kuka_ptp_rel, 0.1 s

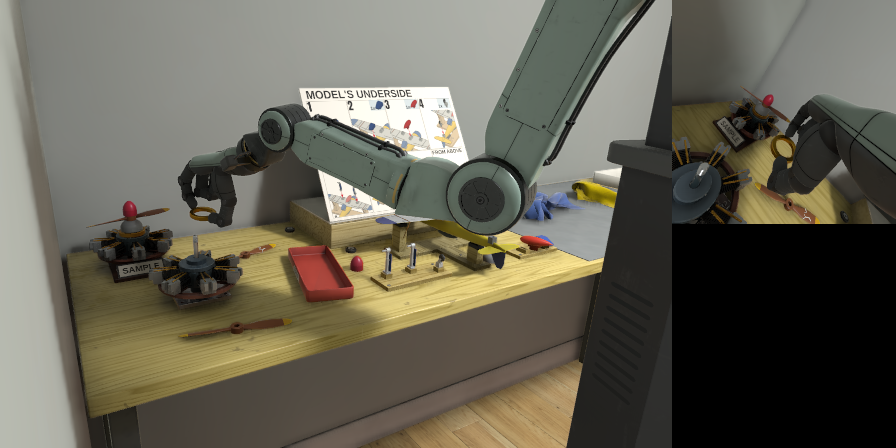R joints -45 12 94 -4 -51 7, 532 466 908, 21 23 -95, 74 60 31, 25, tips 22 26 129, 22 86 131, 8 53 79, -14 50 71. Torso joints 706. Camera -414 446 1196, 92 -23 -31, -24 -97 2

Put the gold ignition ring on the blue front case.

PTP_REL {A1 -2.20, A2 -0.92, A3 2.51, A4 -1.69, A5 -3.25, A6 2.45}
GRIP(9.9)
SET_index({index_x 0.2, index_y -0.8, index_z -1.1})
SET_middle({middle_x 0.0, middle_y -0.7, middle_z -1.3})
SET_ring({ring_x 0.0, ring_y 0.3, ring_z -1.4})
